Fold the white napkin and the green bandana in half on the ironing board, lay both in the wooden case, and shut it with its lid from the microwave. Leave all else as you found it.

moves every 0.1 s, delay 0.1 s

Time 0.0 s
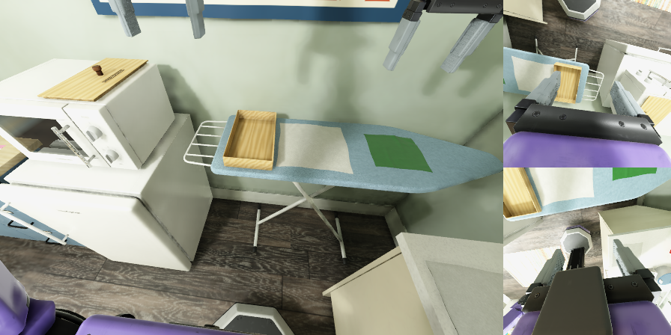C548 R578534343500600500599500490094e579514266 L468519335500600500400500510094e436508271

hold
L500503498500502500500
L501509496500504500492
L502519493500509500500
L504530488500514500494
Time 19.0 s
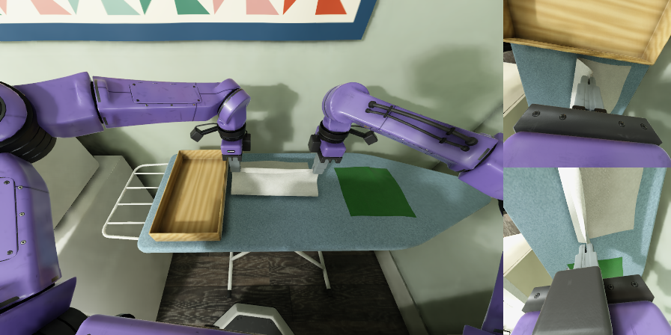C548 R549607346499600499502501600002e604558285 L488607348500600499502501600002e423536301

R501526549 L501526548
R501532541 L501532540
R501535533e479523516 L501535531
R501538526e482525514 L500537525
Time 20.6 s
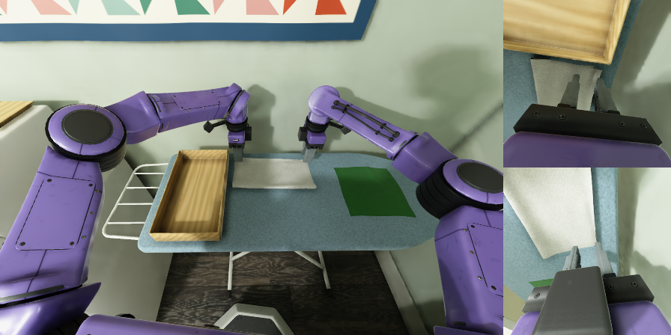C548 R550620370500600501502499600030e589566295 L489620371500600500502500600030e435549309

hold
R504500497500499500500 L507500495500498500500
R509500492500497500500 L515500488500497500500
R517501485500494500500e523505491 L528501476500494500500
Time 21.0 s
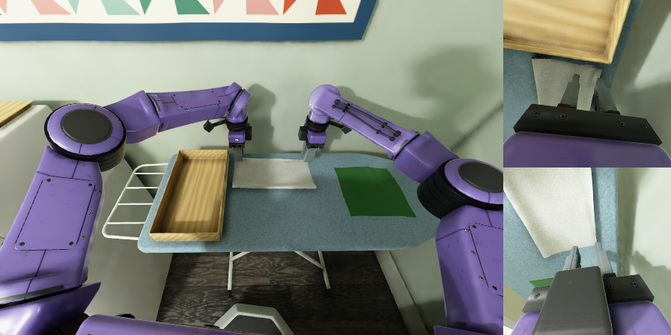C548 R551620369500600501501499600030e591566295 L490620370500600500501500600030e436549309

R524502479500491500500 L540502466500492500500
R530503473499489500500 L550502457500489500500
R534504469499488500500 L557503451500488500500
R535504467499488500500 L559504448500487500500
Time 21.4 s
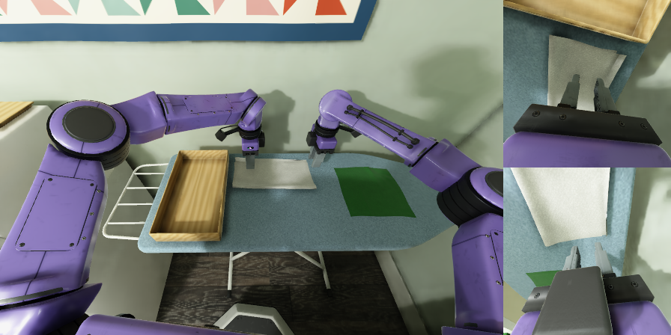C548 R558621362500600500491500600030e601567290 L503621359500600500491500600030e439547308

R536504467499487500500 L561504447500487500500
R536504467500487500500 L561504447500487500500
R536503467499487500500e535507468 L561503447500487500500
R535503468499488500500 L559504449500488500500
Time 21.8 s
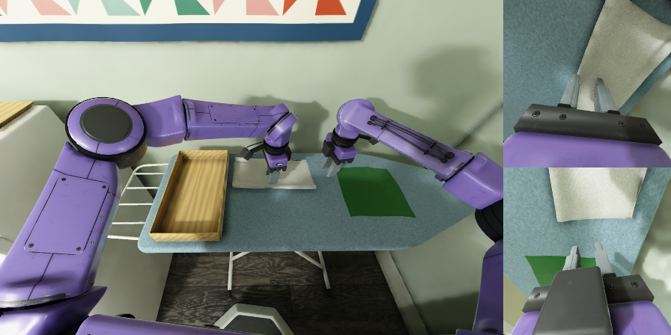C548 R569622353500600501478499598030e613568280 L521622344500600500478500598030e449545307

R533503470499488499500 L555503452500488500500
R528503475499490499500 L545503460500490499500e534499491
R521502481499492499500 L534502470500492499500
R512501488 L521501481
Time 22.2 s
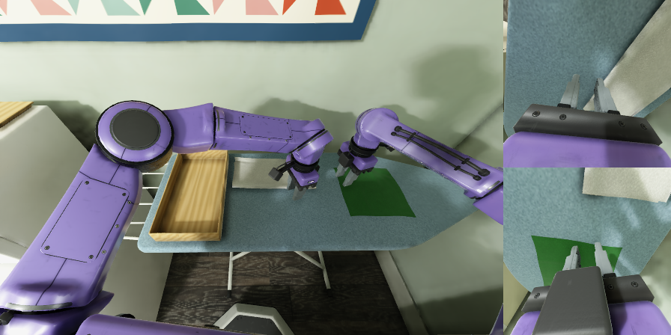C548 R578623345500600500467500595030e620570272 L536623331500600500467499594030e460545304

hold
hold
R500500499500500500500
hold
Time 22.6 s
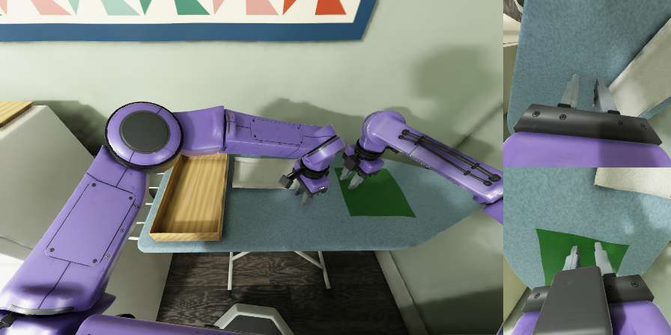C548 R580623343500600499465501594030e621570271 L539623328500600500465500594030e462545303

hold
B500500499
R500500500 B502500491
B506500475
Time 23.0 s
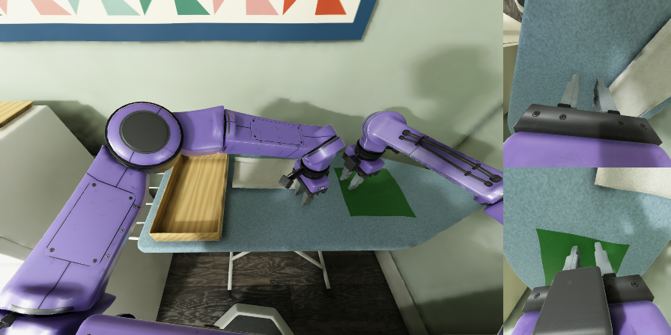C548 R580623343500600500466500594030e621570271 L539623328500600500465500594030e462545304

L501500500 B511500457
R503501500 L503501500 B514499443
B516499434
R502500499 B517499430
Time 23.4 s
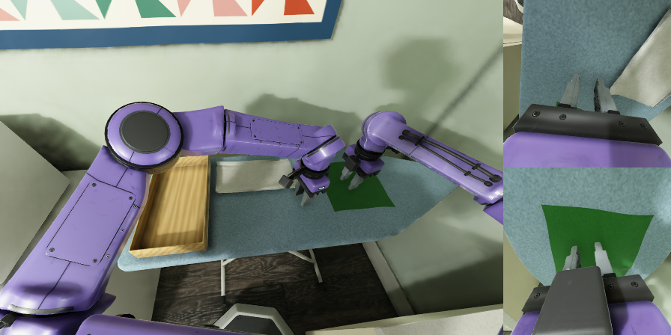C548 R580623343500600500466501594030e621570270 L539623328500600500465500594030e462545303

B517499431
B515499437
B512499448
B509500463
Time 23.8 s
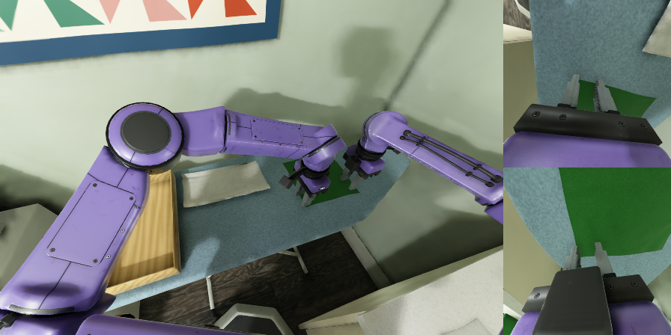C548 R580623343500600500466500594030e621570270 L539623328500600500465500594030e462545303

B504500480
R497499500 L498499500
L497499500
hold
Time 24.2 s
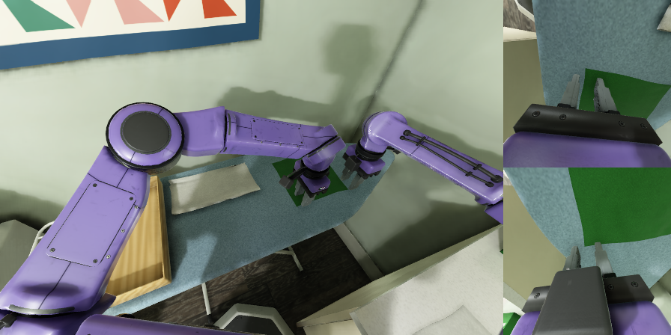C548 R580623343500600500466500594030e622570270 L539623328500600500465500594030e462545304

hold
R501501501
hold
hold
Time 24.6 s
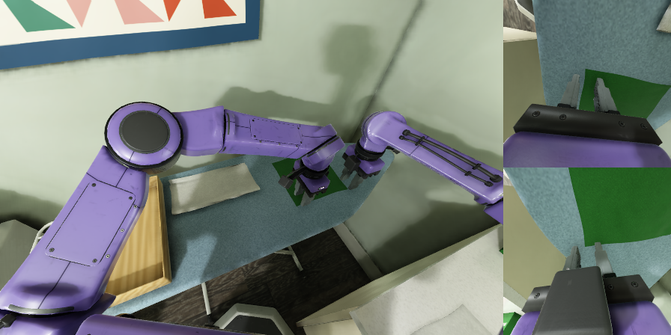C548 R580623343500600500466500594030e621570270 L539623328500600500465500594030e462545303

hold
R499502499 L500502500
R498507499 L500507499
R497513498 L499513499500501500500
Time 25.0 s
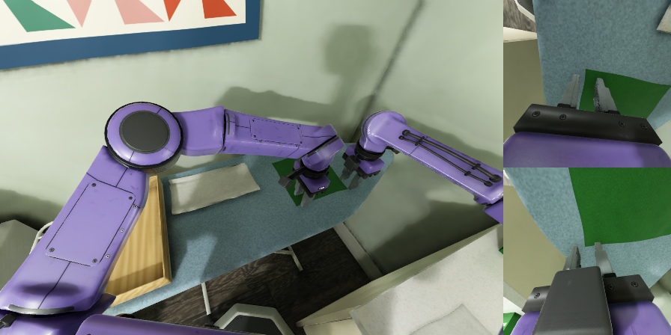C548 R579624343500600500466500594030e621570270 L539624328500600500465500594030e462545304

R496518497500501500500 L498517498
R496519497 L498519499
R498518498 L499517499
R499514499 L499514500
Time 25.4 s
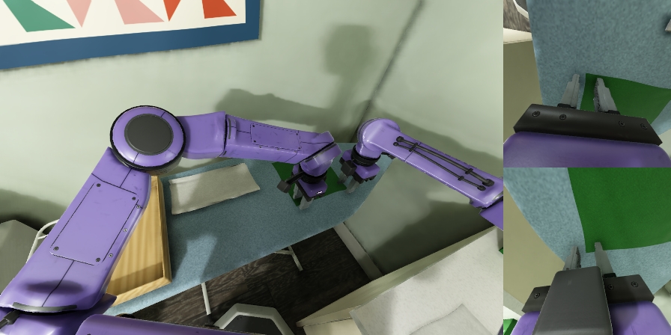C548 R578629342500600500466501594030e621572270 L539629328500600500466500594030e462548305

R500510499 L500510500
R500507499 L500507500
R500506500
R499504501 L499505501
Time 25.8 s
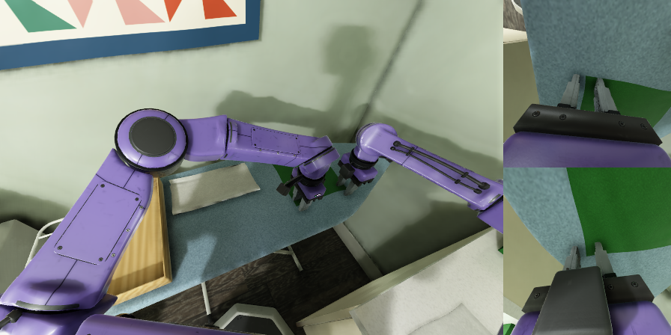C548 R579630343500600501467499594030e622572271 L539630328500600501466499594030e463549305

R499504502 L499504502
R498504504499500500491 L498503504498500500492
R498504506 L498503506
R497503507499500500490 L498503506498500500491
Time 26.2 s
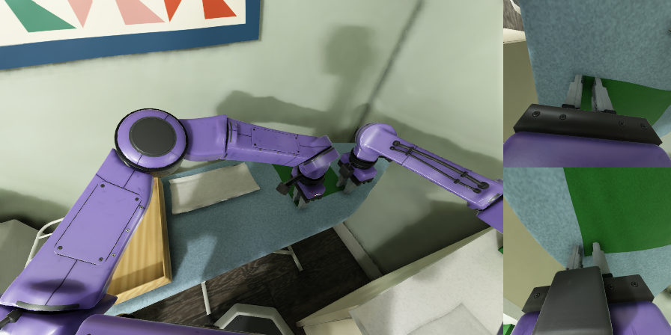C548 R578630343500600501467499594020e621572271 L539630329500600501466499594021e462549305

R497503507 L497503507
R498503507499500500494 L497503507500500500494
R498503507 L497503508500500500500
R498504506500500500495 L498503506500500500495
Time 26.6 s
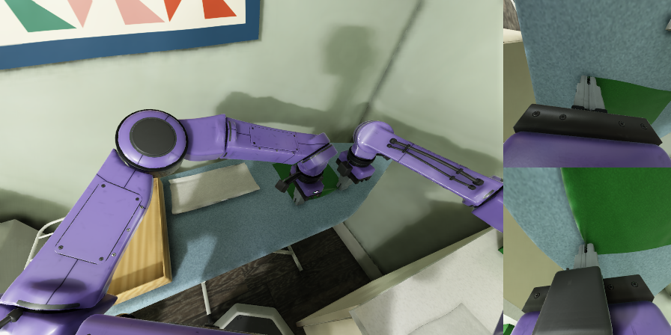C548 R577630345500600500467500594003e620572273 L538630331500600500466500594003e462549306

L498503506
R499503504
R499502503
R499500503 L499500503
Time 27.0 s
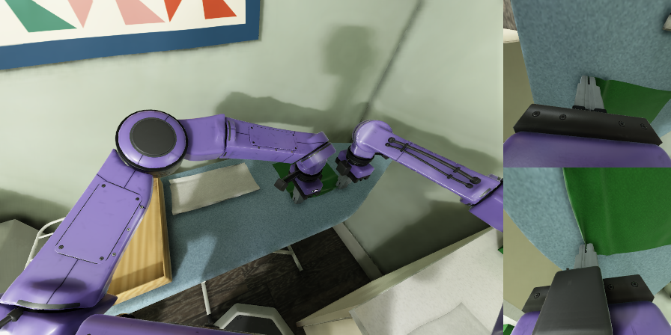C548 R577630346500600500467500594002e620572274 L537630332500600500466500594002e462549306

R499496503 L499496503
R499490503 L499490503
R499483504 L499483503
R498479503 L499479503
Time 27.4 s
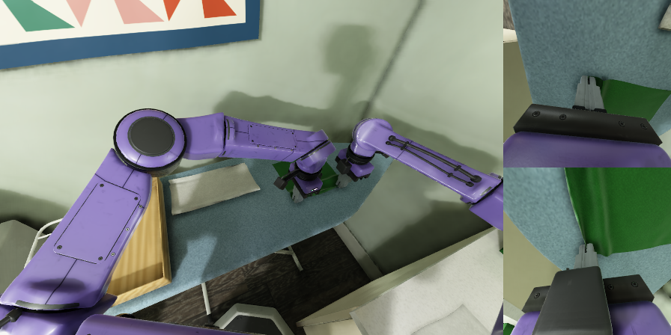C548 R577628346500600500467500594002e619571273 L537628332500600500466500594002e461548305

R498480504 L498480504
R498484504 L498484505
hold
L499495502
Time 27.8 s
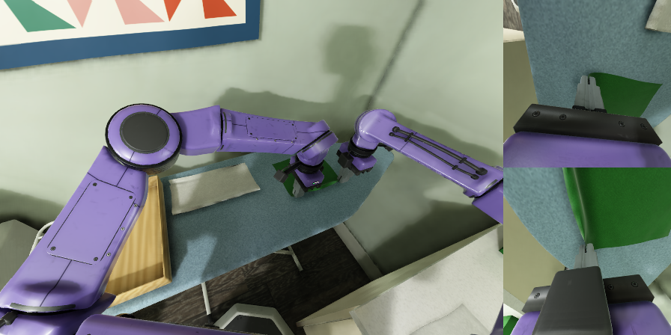C548 R576623347500600500467500594002e618568274 L537623333500600500466500594002e461546304

hold
hold
R500500500
hold
R500498502 L499498502
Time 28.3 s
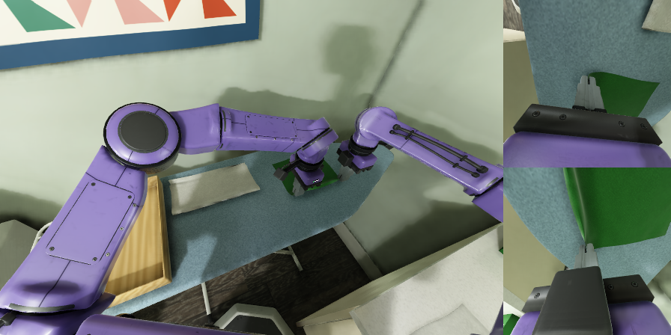C548 R576623347500600500467500594002e618568274 L537622333500600500466500594002e461546304

R498492506500500499500 L498492506501500499500
R495484514501500498500 L495485514501501498500
R490478526503500496500 L491479527503501496500
R486477539505500495500 L486478540504501495500
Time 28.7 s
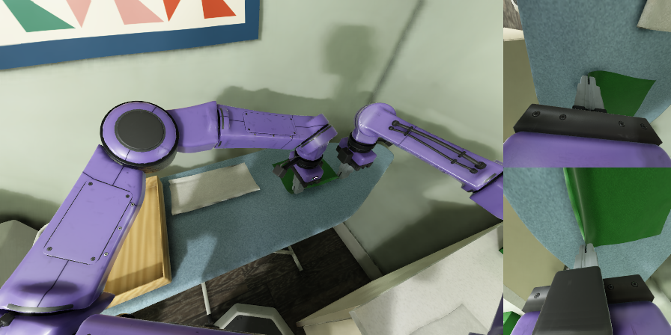C548 R575619351501600501467500594002e615566277 L535619337502600501467499594002e459545305

R482482551506500494500e461492535 L482483552505500493500
R480490558506500493500e452497539 L480490559506500493500
R479499560506500493500e447504539 L480500561506500493500
R480508557506500493500e446508535 L481508558506500493500
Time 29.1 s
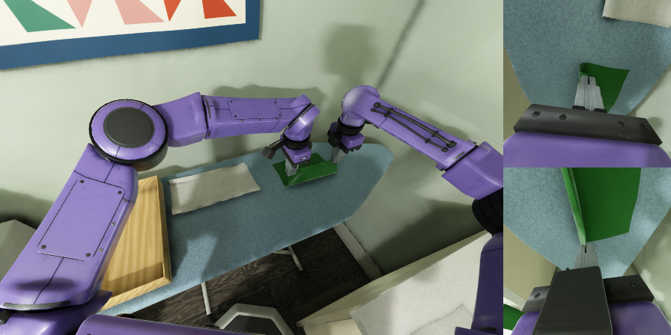C548 R570615366508600506467497594002e603565288 L530615352509599506467497594002e455546306

R482517549506500494500e451511528 L483517549505500494500
R485524540506500495500e459514521 L486524541505500495500
R489530531505500496500e467517515 L489530531504500496500
R492531524504500497511 L492531524503500497511
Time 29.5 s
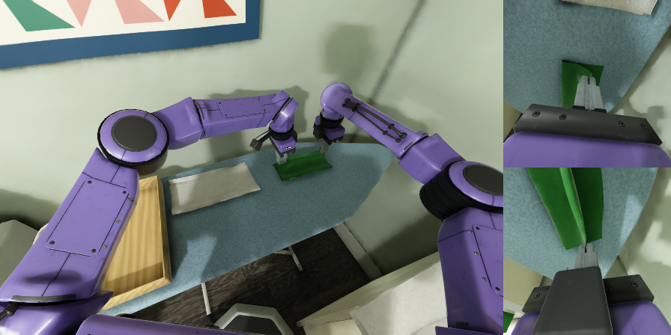C548 R565621380513599510466495594002e589568296 L526621366514598511467494594002e453553309

R495526517503500497500 L495526516
R496517512502500498526 L496517511502500499528
R498506507 L498505506
R500494500500500500500 L500494499500500500500
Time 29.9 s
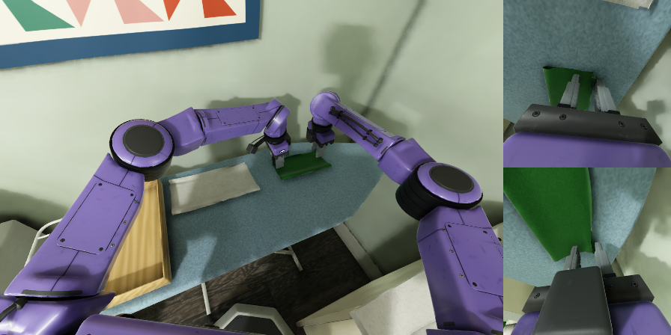C548 R564627384516598512466494594030e583571298 L524627370516598513467493594030e453557310

R504484490498500503500 L503483490498500502500
R508481478496500506500 L508481478495500506500
R513489463492499510500 L513489463492500510500
R516500455490499512500e548501479 L517499454490500513500
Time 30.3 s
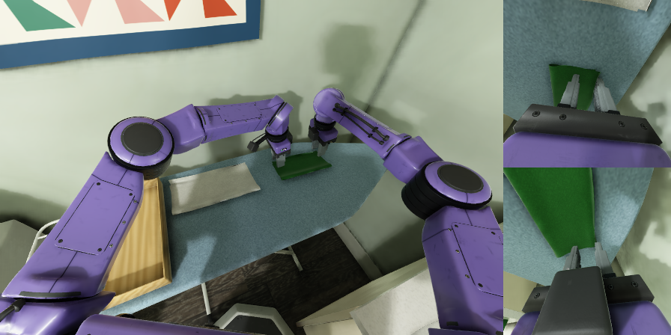C548 R565623380512599509466495594030e589569296 L526623366512599509467495594030e455554309

R515506456490499512500e544506479 L516506456491499512500
R512508466492500510500 L512507466493499509500
R506505479 L506505480495499506500
L502503490497500503500
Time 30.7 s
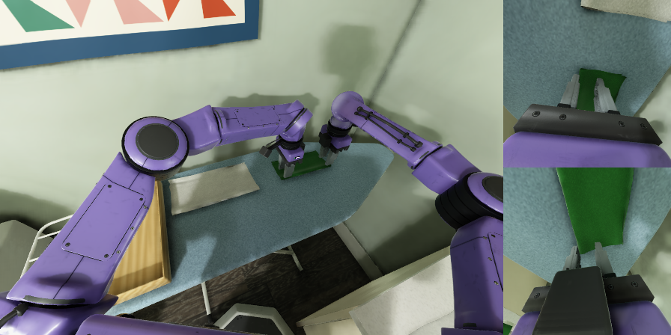C548 R569624369501600501466499594030e600570290 L530624355501600501466499594030e461553307

R500501495 L500501496
hold
hold
hold
R501502500 L500501500
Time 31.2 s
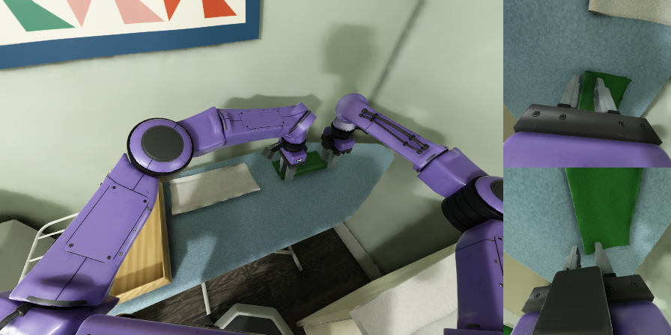C548 R569625367500600500466500594030e601571290 L530625353500600500467500594030e462554307

R502506499 L500506498
R504511498500501500500 L501510497
R506514497 L501514496
R506515497 L501515496
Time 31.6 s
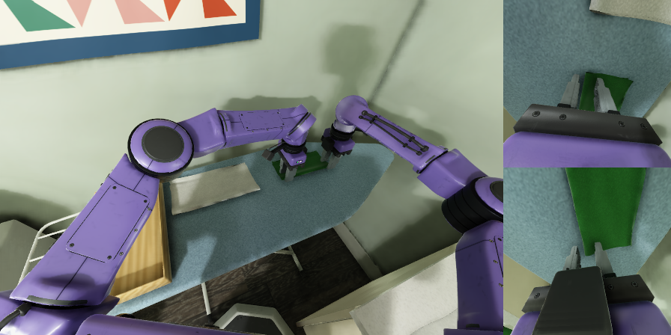C548 R570627367500600500467500594030e602572289 L530627353500600500467500594030e462555307

R504514497 L501514497
R502512498 L500512499
R500509499 L500509500
R500507499 L500507500500501499500
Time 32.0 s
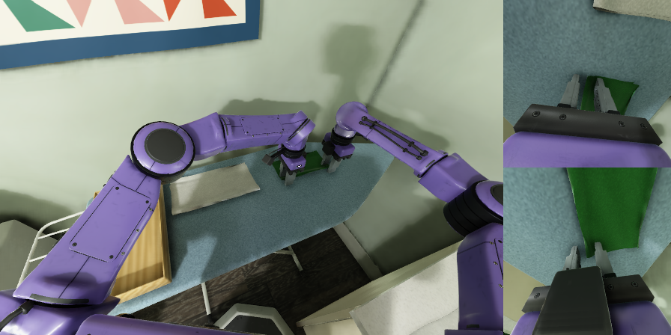C548 R572630367500600501467499594030e603573289 L531630353500600500467500594030e463556308

L500506500
R500505501 L500505501
R499505502498500500500 L499504502499500500500
R499505504498500500491 L498503504499500500492
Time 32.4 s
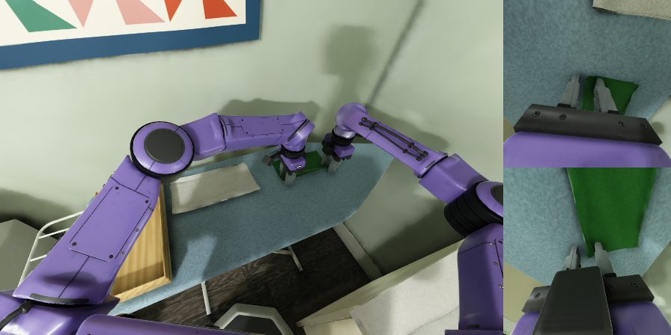C548 R572630367500600501467499594030e603573289 L531630353500600501467499594030e462556308

R498505506 L498503506
R498505506498500500491 L498503507499500500490
R498505507 L498504508
R498504507499500500494 L498503507499500500494
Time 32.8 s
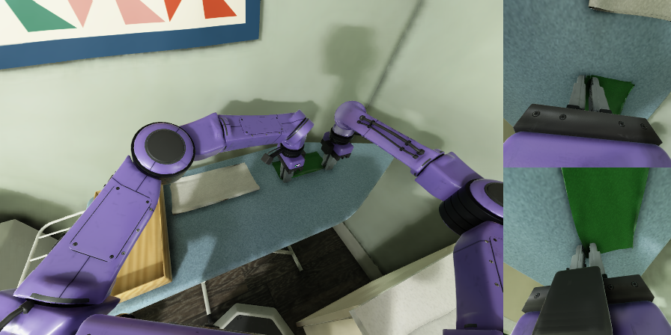C548 R571630369500600500467500595012e601573291 L530630354500600501467500594013e463557308

R498505507 L498503507
R498505507 L498504507
L498504506
R499504505 L498503505
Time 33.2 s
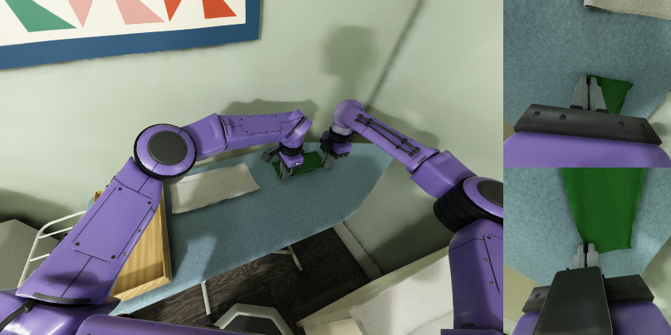C548 R570630370500600500467500595007e599573292 L530630356501600500467500594006e463557308

R499503503
R500501503 L499501504
R500497503 L499496504
R499491503 L499491504
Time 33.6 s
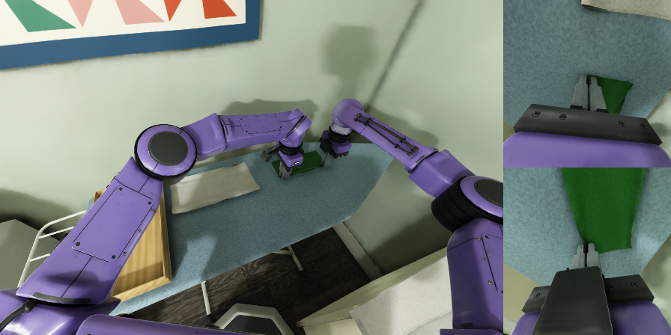C548 R570630370500600500467500594006e599573292 L529630356500600500467500594006e463557308

R499484504 L499484504
R498480504 L498480504
R498480504 L498480504
R498484504 L498484504
